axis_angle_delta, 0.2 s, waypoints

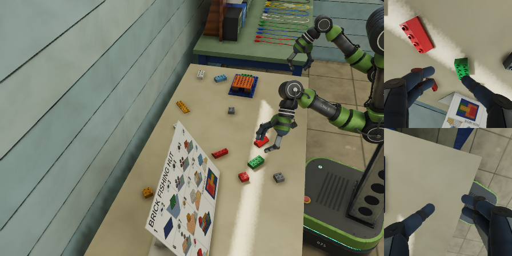R 401 -148 863, 0 0 -100, -81 -59 0, 45, tips 0 -31 145, 12 31 146, -12 31 146. L 353 393 817, 39 25 -88, -73 67 -13, 46, tips 0 32 146, 12 -31 147, -12 -31 147. Base. Camera 88 1280 1724, 42 -61 -67, -84 -54 -4

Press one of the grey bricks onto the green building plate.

right position: 0.0 0.0 0.0; gripper: 4.5; thumb: 0.0 0.1 0.0; index: 0.0 -0.1 0.0; middle: 0.0 0.0 0.0
left position: -3.8 4.8 -0.5; rotation: -0.03 0.97 -0.25 16.0; gripper: 4.6; thumb: 0.0 0.0 0.0; index: 0.0 0.0 0.0; middle: 0.0 0.0 0.0
base: 0.0 0.0 0.0
